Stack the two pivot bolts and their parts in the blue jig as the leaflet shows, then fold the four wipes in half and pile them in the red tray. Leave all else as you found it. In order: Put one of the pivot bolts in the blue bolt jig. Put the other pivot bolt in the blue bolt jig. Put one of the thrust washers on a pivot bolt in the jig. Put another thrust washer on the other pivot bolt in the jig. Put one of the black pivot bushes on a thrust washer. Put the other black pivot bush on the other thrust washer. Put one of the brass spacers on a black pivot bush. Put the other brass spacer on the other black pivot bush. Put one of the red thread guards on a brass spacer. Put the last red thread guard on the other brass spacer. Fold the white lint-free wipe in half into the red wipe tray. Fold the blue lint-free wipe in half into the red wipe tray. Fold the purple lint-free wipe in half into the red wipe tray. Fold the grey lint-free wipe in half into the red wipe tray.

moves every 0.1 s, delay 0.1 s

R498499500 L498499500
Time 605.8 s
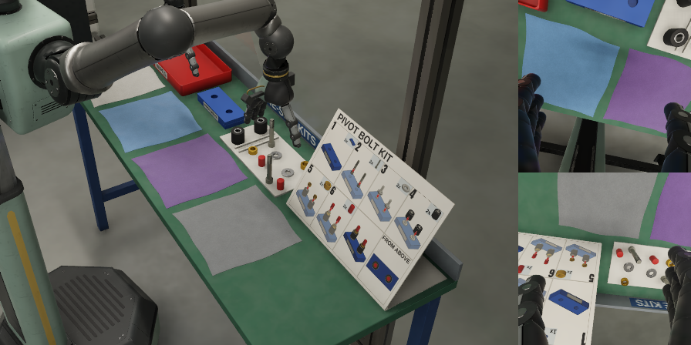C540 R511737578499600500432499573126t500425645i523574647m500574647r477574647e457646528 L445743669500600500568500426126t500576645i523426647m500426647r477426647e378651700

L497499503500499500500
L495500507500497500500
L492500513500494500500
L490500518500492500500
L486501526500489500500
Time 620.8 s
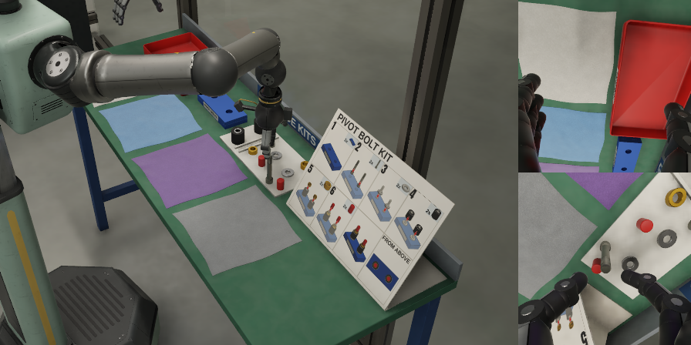C540 R508772604500600500521500598034t500473645i523602629m500525647r477602629e478675541 L403749757500600500586500551126t500576645i523426647m500426647r477426647e334661733

R499506500t500510497i500496503m500485495r500496503
R499508500t500501500i500501500m500499500r500501500e503509502
R499511500i500501499r500501499
R499512500
R500510500
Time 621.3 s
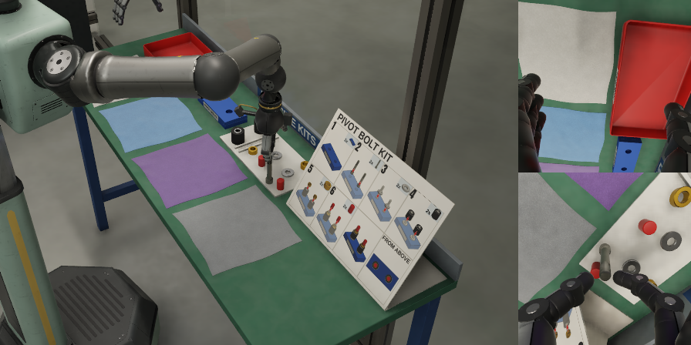C540 R508777604499600500521500598022t500479644i523602630m500518646r477602630e479679541 L403749757500600500586500551126t500576645i523426647m500426647r477426647e334661733

R500508500
R499506500
R499504500
R499502500e501504501
Re501505501
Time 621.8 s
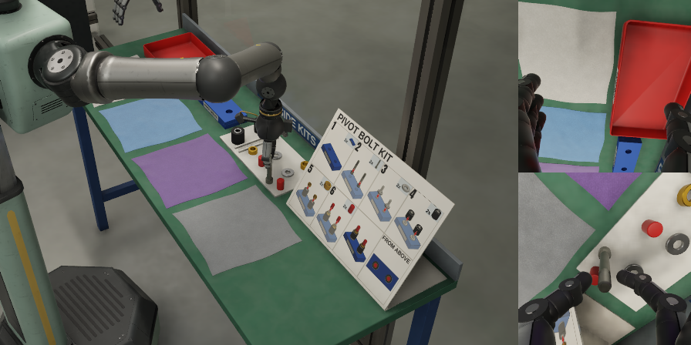C540 R509781604500600500521500598026t500477645i523602629m500521646r477602629e479680542 L403749757500600500586500551126t500576645i523426647m500426647r477426647e334661734

hold
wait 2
Rt500503500m500498500
Rt500505500m500495500
hold
Rt500505500m500495500
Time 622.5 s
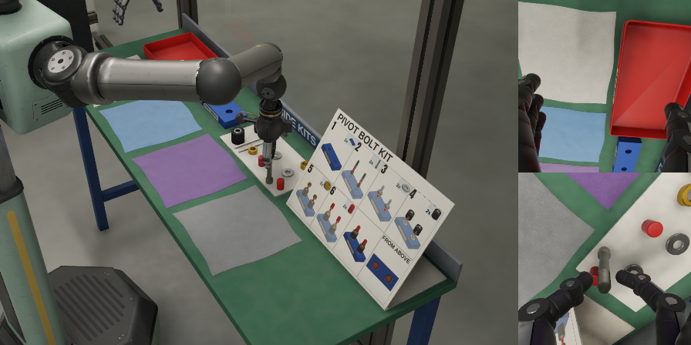C540 R509782604500600500521500598022t500479645i523602629m500519646r477602629e480682542 L403749757500600500586500551126t500576645i523426647m500426647r477426647e334661733

Rt500505500m500495500
Rt500505500m500495500
Rt500505500m500495500
Rt500502499m500497499
Rt500507497i500497503m500488495r500497503
Rt500512494i500494505m500480490r500494505
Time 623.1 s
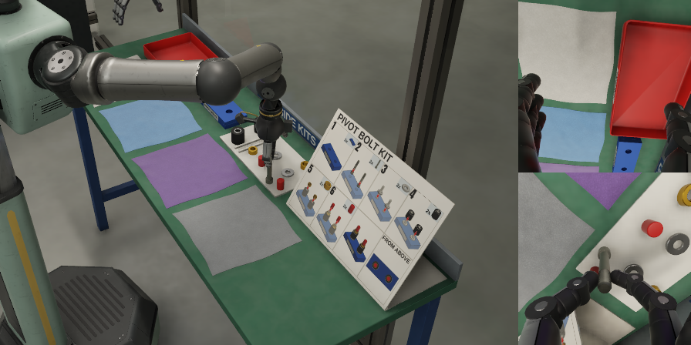C540 R509782604500600500521500598010t500485645i523602629m500513647r477602629e480682542 L403749757500600500586500551126t500576645i523426647m500426647r477426647e334661733

Rt500515493i500494505m500477488r500494505
Rt500516493i500494505m500477488r500494505
Ri500494505r500494505
Ri500493505r500493505
Rt500515494i500493505r500493505
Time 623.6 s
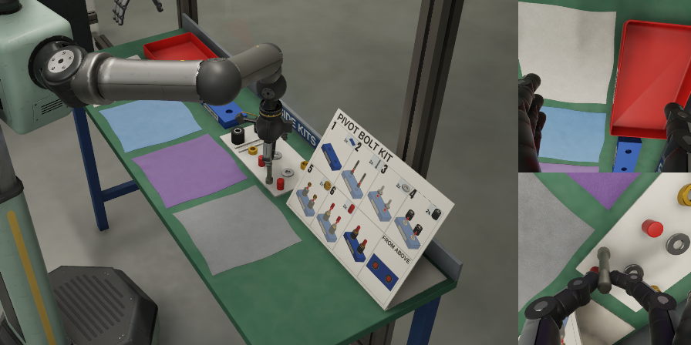C540 R509782604500600500521500598007t500486644i523595636m500512646r477595636e480682542 L403749757500600500586500551126t500576645i523426647m500426647r477426647e334661733

hold
Ri500495503r500495503
R498497500
R498494500
R499489500i500498501r500498501
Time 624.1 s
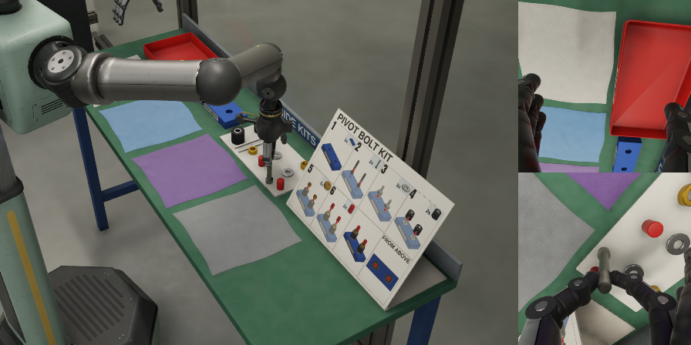C540 R509782604500600500521500598007t500486645i523586642m500512646r477586642e479682542 L403749757500600500586500551126t500576645i523426647m500426647r477426647e334661733

R499483500
R498476501i500498501r500498501
R497470503
R495468508i500498501r500498501
R491472516e501485513
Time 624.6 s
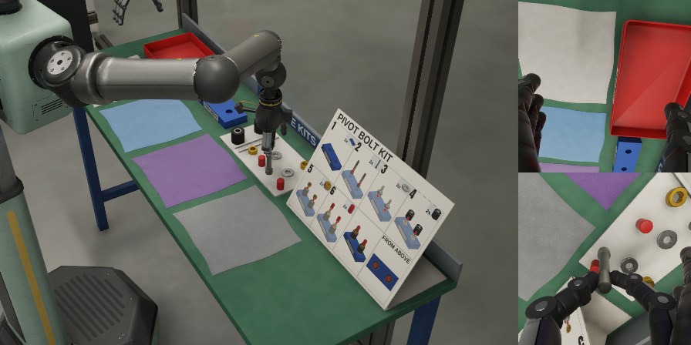C540 R509772605500600500521500598007t500487645i523583643m500512646r477583643e478679541 L403749757500600500586500551126t500576645i523426647m500426647r477426647e334661733

R488480524e503485520
R486489529i500498501r500498501e505489526
R485495532e505492528
R484499532e505495530
R484499532e504495530
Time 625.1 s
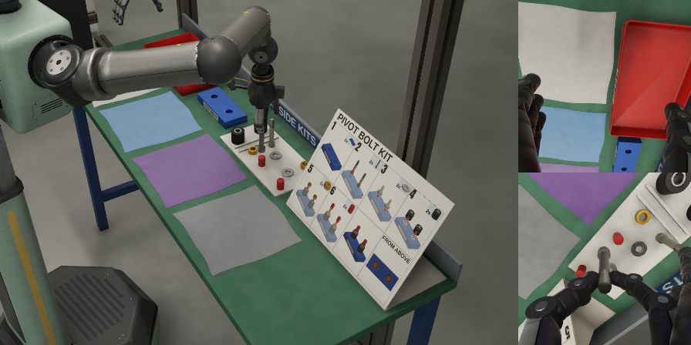C540 R503763617500600500521500598007t500487645i523581644m500512646r477581644e480672550 L403749757500600500586500551126t500576645i523426647m500426647r477426647e334661733

R484499532
R484499532
R485499532
R485499532
R485499531
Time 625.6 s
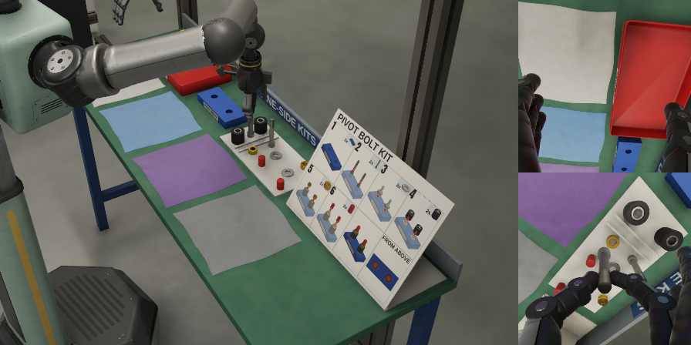C540 R495763635500600499521501598007t500487645i523581644m500512646r477581644e481671566 L403749757500600500586500551126t500576645i523426647m500426647r477426647e334661733

R484499532501500500500e497496532
R484499531
R485498531
R485499532
R485500531
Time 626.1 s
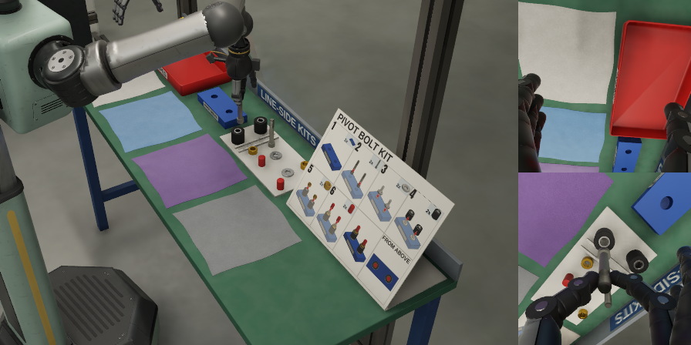C540 R487763653500600500521500598007t500487645i523581644m500512646r477581644e480669582 L403749757500600500586500551126t500576645i523426647m500426647r477426647e334661733

R484499531
R485499530
R485499531
R485499531e487501534
R484499531e483496535
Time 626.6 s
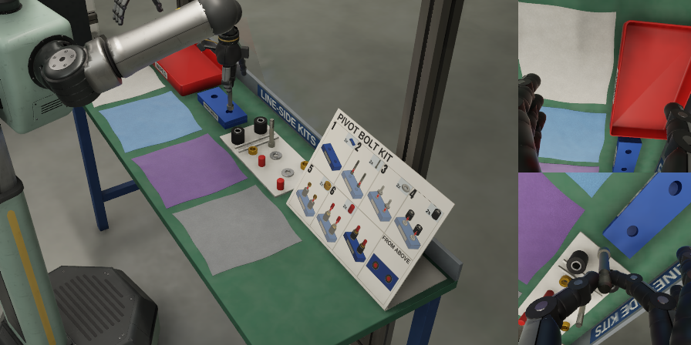C540 R479764670500600500521500598007t500487645i523581644m500512646r477581644e476671599 L403749757500600500586500551126t500576645i523426647m500426647r477426647e334661733

R485499531e481495534
R485499531e480498534
R486499528
R488499524
R491499518
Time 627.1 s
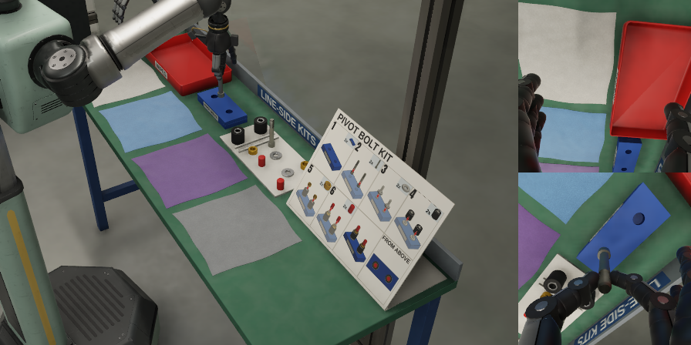C540 R472764687500600500521500598007t500487645i523581644m500512646r477581644e466669616 L403749757500600500586500551126t500576645i523426647m500426647r477426647e334661733

R494499510
R497499505
hold
R499499499
hold
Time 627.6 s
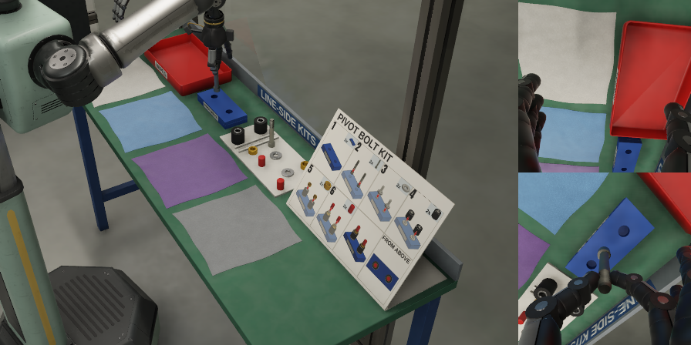C540 R469764694500600500521500598007t500487645i523581644m500512646r477581644e463670622 L403749757500600500586500551126t500576645i523426647m500426647r477426647e334661733

hold
hold
hold
R501498497
hold
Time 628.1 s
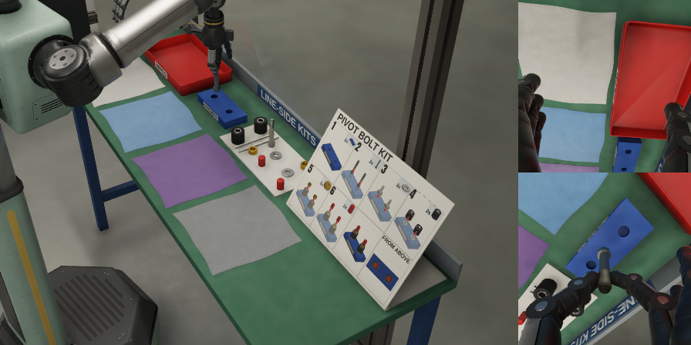C540 R469764694500600500521500598007t500487645i523581644m500512646r477581644e463670622 L403749757500600500586500551126t500576645i523426647m500426647r477426647e334661733

R501499497
R500499498
hold
hold
R499499499
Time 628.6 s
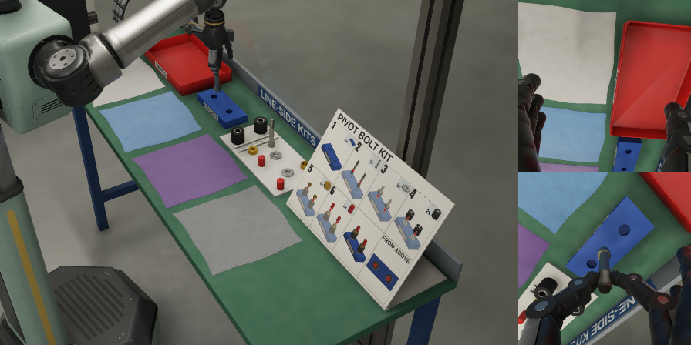C540 R469764693500600500521500598007t500487645i523581644m500512646r477581644e463670621 L403749757500600500586500551126t500576645i523426647m500426647r477426647e334661733

R499500501
R498502504
R497503506
R496505509
R495507511
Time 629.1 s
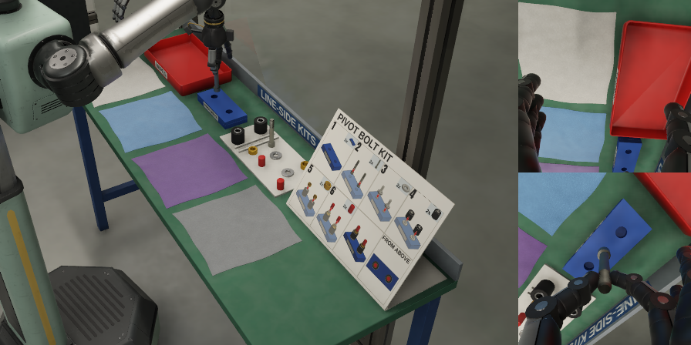C540 R469765695500600500521500598007t500487645i523581644m500512646r477581644e461671623 L403749757500600500586500551126t500576645i523426647m500426647r477426647e334661733

R494508512
R494507513
R495508511
R496511509
R498511505
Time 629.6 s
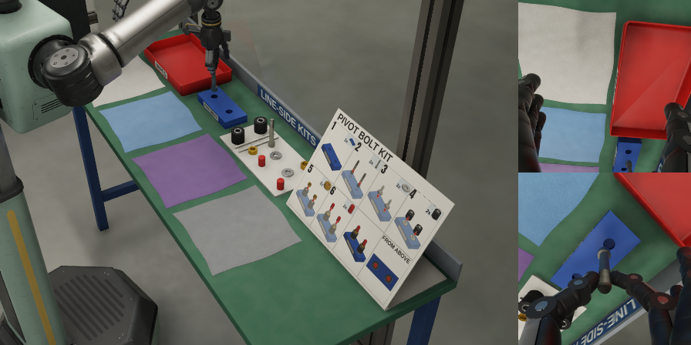C540 R466770703500600500521500598007t500487645i523581644m500512646r477581644e456676631 L403749757500600500586500551126t500576645i523426647m500426647r477426647e334661733

R499510501 L500499498
R500506499
R500504498
hold
R499500498
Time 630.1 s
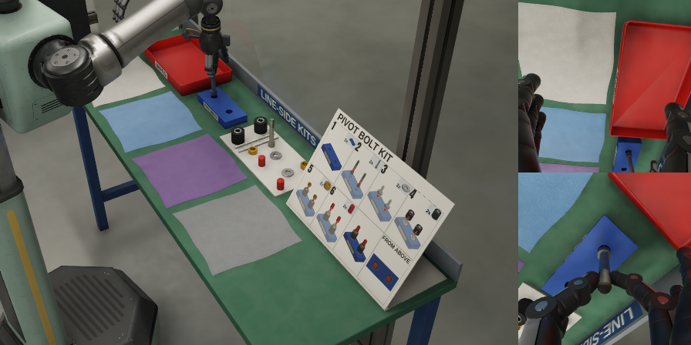C540 R465775705500600500521500598007t500487645i523581644m500512646r477581644e454680633 L403749757500600500586500551126t500576645i523426647m500426647r477426647e334661733

hold
hold
hold
R500499497
hold
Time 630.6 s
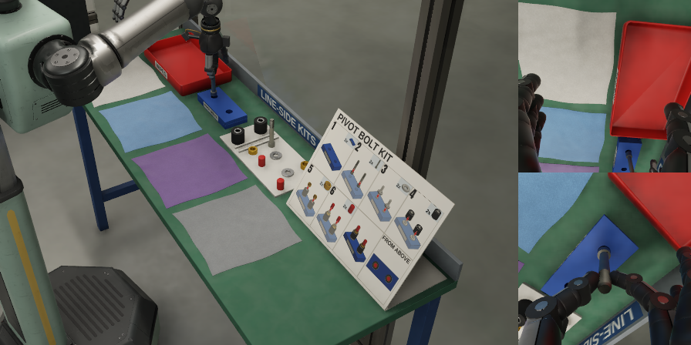C540 R465775705500600500521500598007t500487645i523581644m500512646r477581644e454680633 L403749757500600500586500551126t500576645i523426647m500426647r477426647e334661733

R500500498
hold
R499501498
R499502498
R500502498
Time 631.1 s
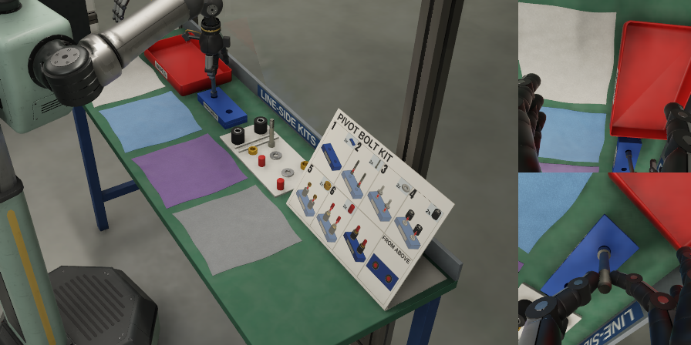C540 R465776705500600500521500598007t500487645i523581644m500512646r477581644e455681633 L403749757500600500586500551126t500576645i523426647m500426647r477426647e334661733

R500502498
R500502498
R499502498
R499501498
R499501498
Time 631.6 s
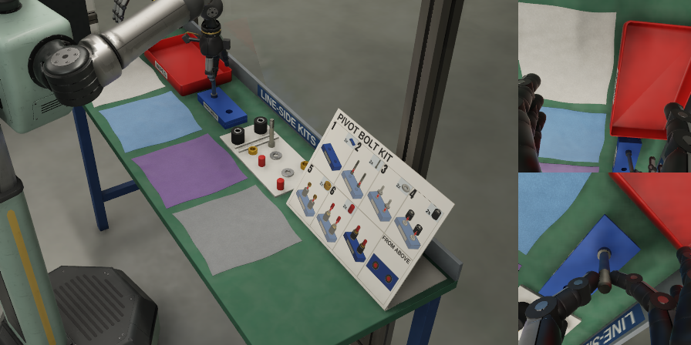C540 R465778705500600500521500598007t500487645i523581644m500512646r477581644e455682634 L403749757500600500586500551126t500576645i523426647m500426647r477426647e334661733

R500502498
R500502498
R500502498
R500502498
R500502498
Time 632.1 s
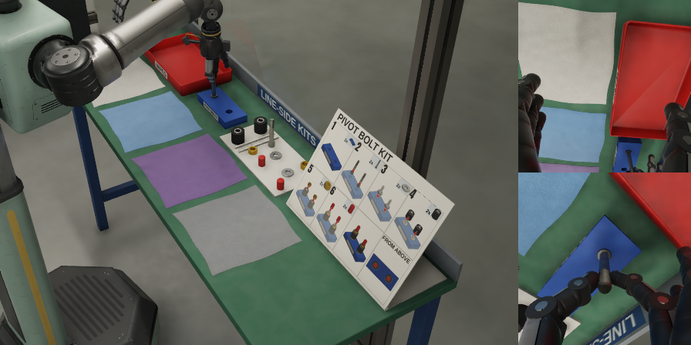C540 R465779705500600500521500598007t500487645i523581644m500512646r477581644e455683634 L403749757500600500586500551126t500576645i523426647m500426647r477426647e334661733

R499502498
R499501498
R500499498
R500499498
hold
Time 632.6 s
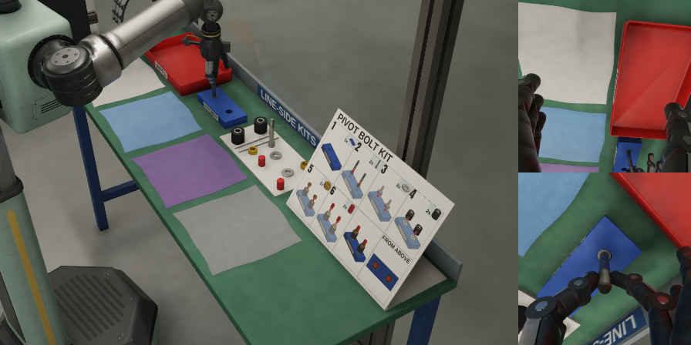C540 R465780705500600500521500598007t500487645i523581644m500512646r477581644e455683634 L403749757500600500586500551126t500576645i523426647m500426647r477426647e334661733

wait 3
Ri500499500m500479490r500499500
Rt500507497m500489496
Rt500499500i500501500m500499500r500501500
Ri500501500m500501500r500501500
hold
Rt500499500
Rm500501500
Rt500494500i500503499m500505500r500503499
Rt500490500i500511493m500509500r500511493
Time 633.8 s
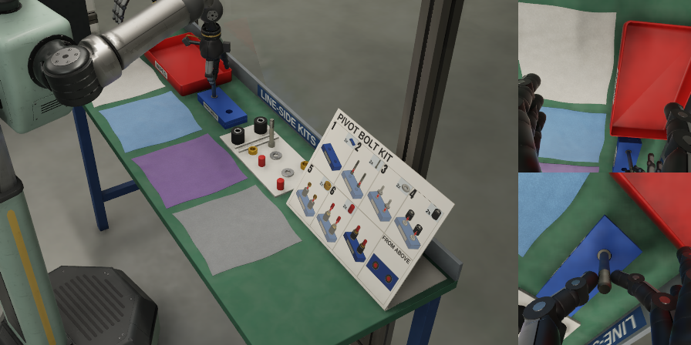C540 R465780705500600500521500598013t500484645i523581644m500514647r477581644e455683634 L403749757500600500586500551126t500576645i523426647m500426647r477426647e334661733

Ri500511493m500509500r500511493
Ri500514490r500514490
Ri500514489r500514489
Rt500499500
Ri500507494r500507494
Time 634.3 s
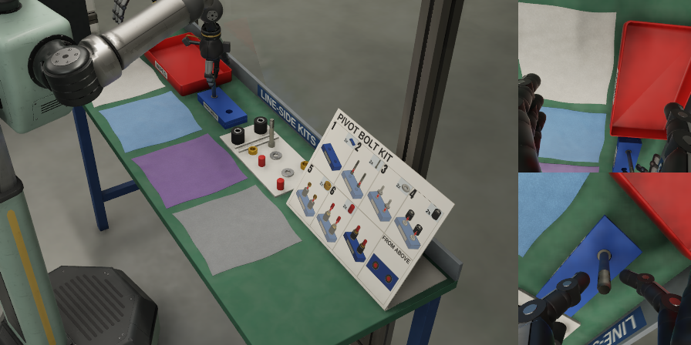C540 R465780705500600500521500598031t500475645i523595635m500524647r477595635e455683634 L403749757500600500586500551126t500576645i523426647m500426647r477426647e334661733

hold
Ri500504496r500504496
Rr500502498
Rr500502498
R500497498i500504497r500503497
R500493498
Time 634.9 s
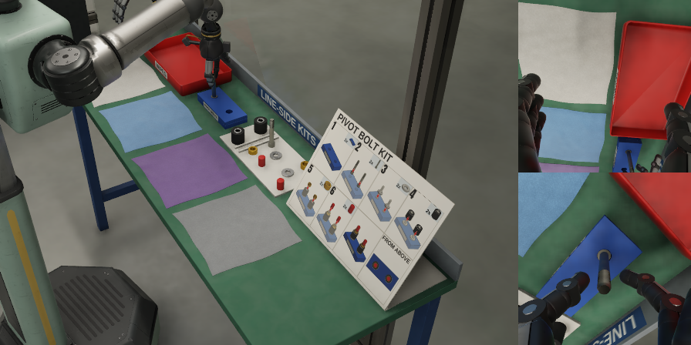C540 R465780705500600500521500598032t500474645i523600632m500524647r477600631e455683634 L403749757500600500586500551126t500576645i523426647m500426647r477426647e334661733

R499486498i500502498
R499480498
R503475494r500502498
R508471487
R514477479r500504496
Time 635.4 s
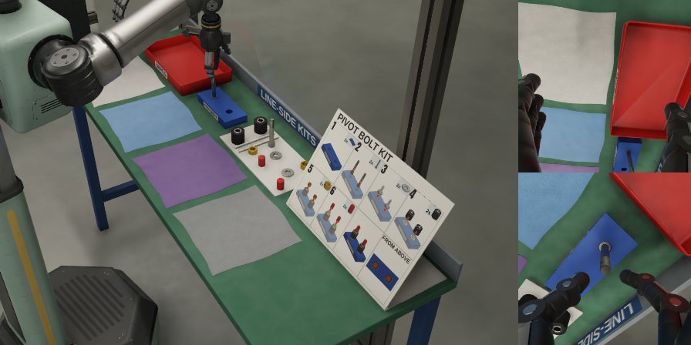C540 R466771704500600500521500598032t500474645i523603629m500524647r477600632e455679632 L403749757500600500586500551126t500576645i523426647m500426647r477426647e334661733

R519489472r500504496
R522497469
R524499467e518495476
R523499468e516494476
R523499468
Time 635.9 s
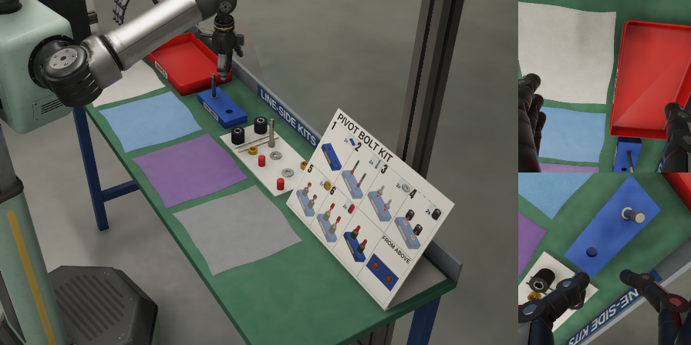C540 R478766689500600500521500598032t500474645i523603629m500524647r477600632e466673619 L403749757500600500586500551126t500576645i523426647m500426647r477426647e334661733

R523499467
R523499468
R524499467
R523500468
R523499468e508498479
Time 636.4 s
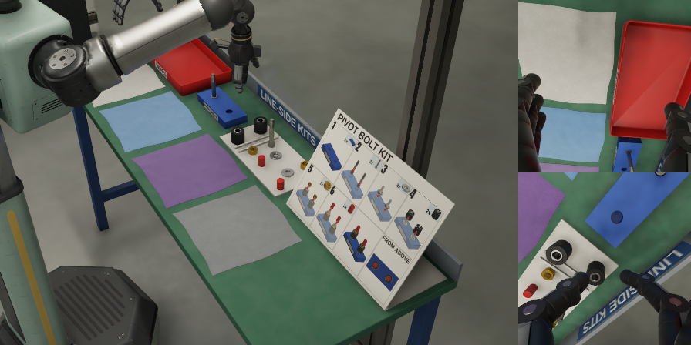C540 R490766672500600500521500598032t500474645i523603629m500524647r477600632e474671603 L403749757500600500586500551126t500576645i523426647m500426647r477426647e334661734

R523499468e507498479
R522499468e507499479
R522499468
R523500468
R523501469
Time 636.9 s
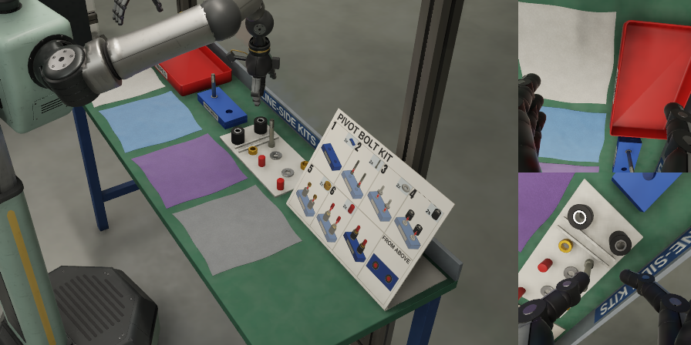C540 R503766655500600500521500598032t500474645i523603629m500524647r477600632e479670589 L403749757500600500586500551126t500576645i523426647m500426647r477426647e334661734

R519505474
R512510482
R506513489
R502511496
R500507498
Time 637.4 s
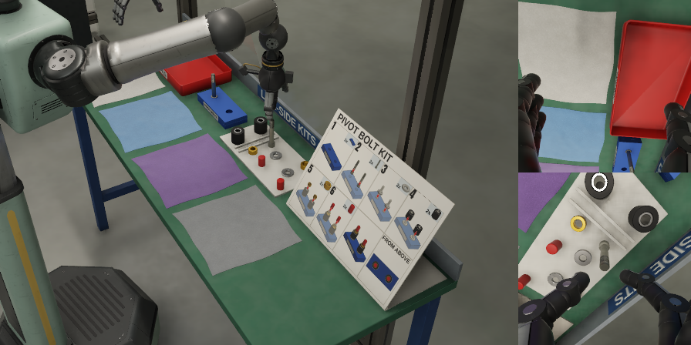C540 R511771645500600500521500598032t500474645i523603629m500524647r477600632e481673581 L403749757500600500586500551126t500576645i523426647m500426647r477426647e334661734

hold
hold
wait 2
R498499500
R498499501
hold
